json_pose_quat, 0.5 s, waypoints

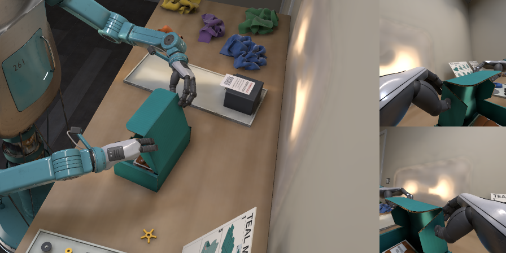R 552 -125 1034, 23 75 -62, 87 13 48, 22, tips 15 33 121, 21 69 124, 4 71 123. L 580 81 1034, 3 -78 -62, -81 35 -48, 21, tips 15 -34 121, 21 -68 124, 4 -70 124. Base. Camera 838 -804 1883, -16 68 -72, 95 30 7
{"right": {"position": [0.552, -0.125, 1.034], "rotation": [0.134, -0.511, -0.741, -0.415], "gripper": 0.022, "thumb": [0.015, 0.033, 0.121], "index": [0.021, 0.069, 0.124], "middle": [0.004, 0.071, 0.123]}, "left": {"position": [0.580, 0.081, 1.034], "rotation": [0.184, 0.412, -0.801, 0.392], "gripper": 0.021, "thumb": [0.015, -0.034, 0.121], "index": [0.021, -0.068, 0.124], "middle": [0.004, -0.070, 0.124]}, "base": [0.000, 0.000, 0.000]}

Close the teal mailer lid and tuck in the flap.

{"right": {"position": [0.540, -0.123, 1.025], "rotation": [0.127, -0.498, -0.744, -0.426], "gripper": 0.026, "thumb": [0.015, 0.028, 0.124], "index": [0.021, 0.068, 0.125], "middle": [0.004, 0.068, 0.125]}, "left": {"position": [0.569, 0.082, 1.026], "rotation": [0.179, 0.397, -0.804, 0.406], "gripper": 0.025, "thumb": [0.015, -0.029, 0.124], "index": [0.021, -0.068, 0.125], "middle": [0.004, -0.068, 0.124]}, "base": [-0.001, 0.000, 0.000]}
